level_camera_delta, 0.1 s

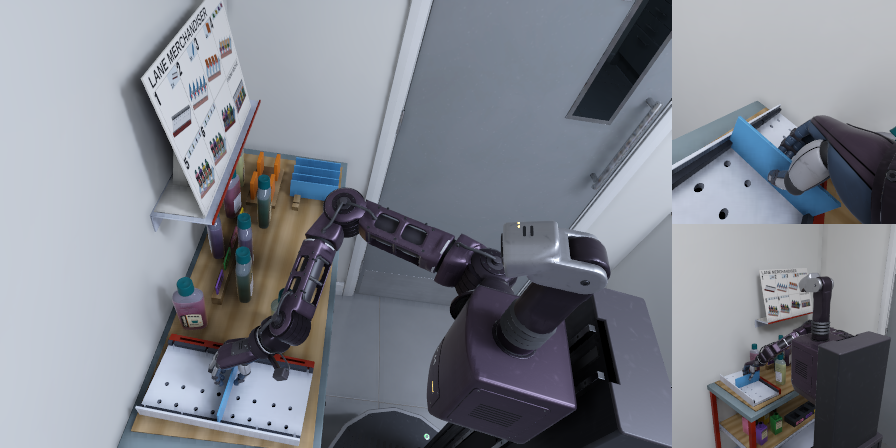R -121 884 350, -13 97 -20, -99 -14 -3, 19, tips 13 24 104, 17 55 105, 4 55 105, -11 55 102, -23 54 91. Base. Camera 954, 9 73 68, 99 -12 0

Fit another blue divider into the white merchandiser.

R500500500500500500499t500500500i500500500m500500500r500500500l499503500 B500500500
